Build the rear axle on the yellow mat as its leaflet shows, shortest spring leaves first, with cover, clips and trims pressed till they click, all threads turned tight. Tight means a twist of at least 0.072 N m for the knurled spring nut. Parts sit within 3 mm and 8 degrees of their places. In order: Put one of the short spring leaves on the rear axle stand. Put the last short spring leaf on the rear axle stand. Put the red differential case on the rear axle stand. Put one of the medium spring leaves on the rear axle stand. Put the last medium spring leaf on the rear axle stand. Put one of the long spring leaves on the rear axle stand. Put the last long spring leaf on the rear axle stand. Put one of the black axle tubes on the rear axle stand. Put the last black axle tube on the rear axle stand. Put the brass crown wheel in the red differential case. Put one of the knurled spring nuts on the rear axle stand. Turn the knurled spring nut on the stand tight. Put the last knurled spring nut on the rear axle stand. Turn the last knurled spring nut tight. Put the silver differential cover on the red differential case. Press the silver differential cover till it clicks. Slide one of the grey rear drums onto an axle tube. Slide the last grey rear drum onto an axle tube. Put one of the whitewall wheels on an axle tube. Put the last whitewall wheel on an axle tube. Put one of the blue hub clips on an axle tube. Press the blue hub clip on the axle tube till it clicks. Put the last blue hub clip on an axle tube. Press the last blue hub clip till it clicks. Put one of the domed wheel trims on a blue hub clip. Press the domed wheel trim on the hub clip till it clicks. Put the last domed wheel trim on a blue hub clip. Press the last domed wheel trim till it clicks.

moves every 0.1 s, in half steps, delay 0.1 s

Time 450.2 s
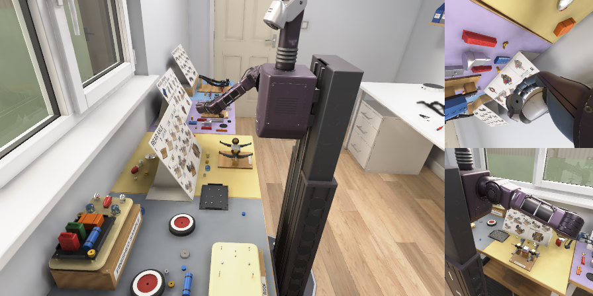C529 R478641619501500600414550501029t512519604i520560605m505560605r492536547l482535543e548584577

B475561499
B475563499
B474566500
Rt502510498m500495499 B473566500
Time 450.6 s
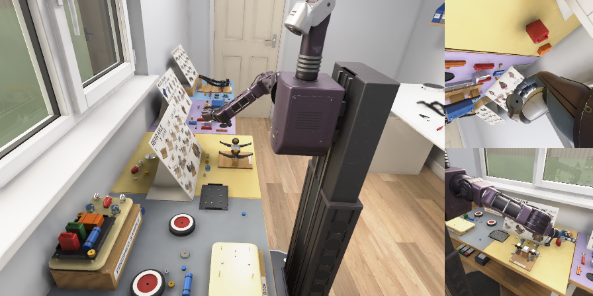C529 R488641591501500600413550501029t512519604i520560605m505560605r492536547l482535543e558584549

B473568499
B473567499
B473566499
B474565500
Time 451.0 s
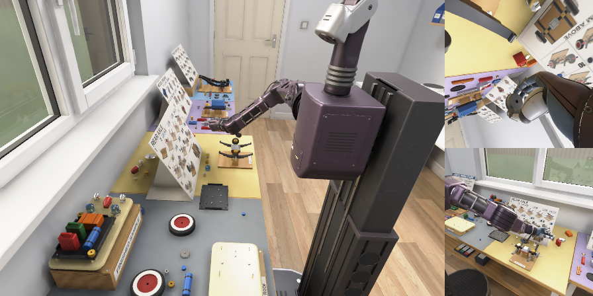C529 R499641562501500600413550501029t513519604i520560605m505560605r492536547l482535543e569584520

B475564500
B476561500
B477557499
B478554499
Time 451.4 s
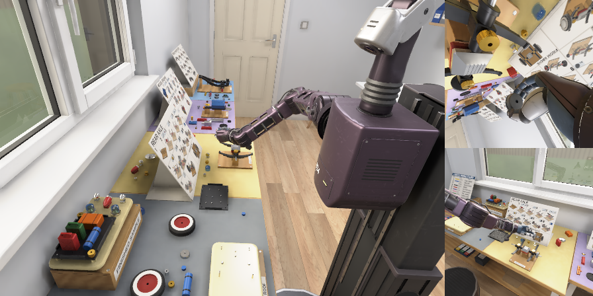C529 R509641535502500600414550501029t513519604i520560605m505560605r492536547l482535543e578584492

Rt500511498 B480549500
B482544500
B484538500
B487533500
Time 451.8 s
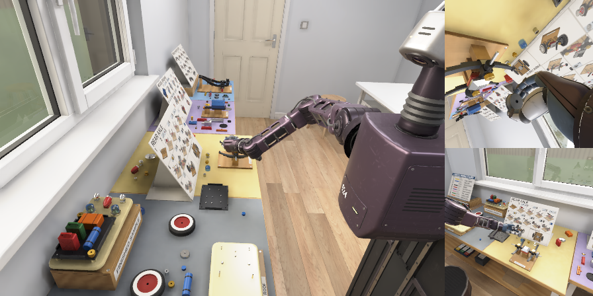C529 R516641515502500600413550501029t513519604i520560605m505560605r492536547l482535543e586584473

B489527500
B492521499
B494515499
B497508500
